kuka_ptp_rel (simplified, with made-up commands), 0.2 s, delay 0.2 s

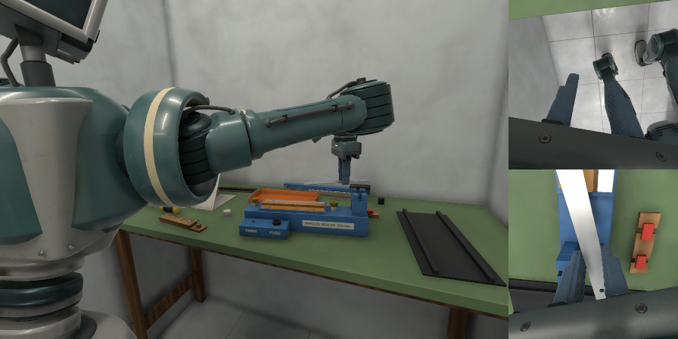R joints 111 66 -115 71 -81 88 -99, 484 -512 163, -1 0 -100, 98 20 -1, 19. L joints 121 40 -112 124 -71 77 -136, 349 130 185, 0 0 -100, -56 -83 0, 33. Torso joints 361. Base. Camera -320 -404 391, 95 20 -23, 19 -98 -6

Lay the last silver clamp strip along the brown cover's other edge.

R: PTP_REL {A1 1.34, A2 4.54, A3 1.33, A4 11.92, A5 -2.62, A6 -3.64, A7 11.35}
R: GRIP(0.0)
L: PTP_REL {A1 -0.03, A2 -0.04, A3 0.02, A4 0.08, A5 0.01, A6 -0.01, A7 0.11}
